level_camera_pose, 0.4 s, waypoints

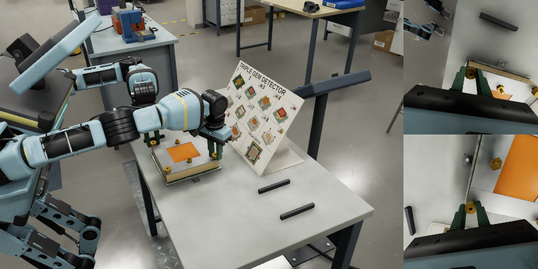R 13 685 921, 0 100 0, -76 0 65, 23. L -221 683 1015, 1 100 -1, 88 0 47, 25. Base. Camera 749, -3 54 84, 100 5 0
R503671480500600500424500565023 L445671504501600499588500547025 B500500500

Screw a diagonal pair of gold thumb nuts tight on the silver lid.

R503671480500600500424500565038 L445671504501600499589500546040
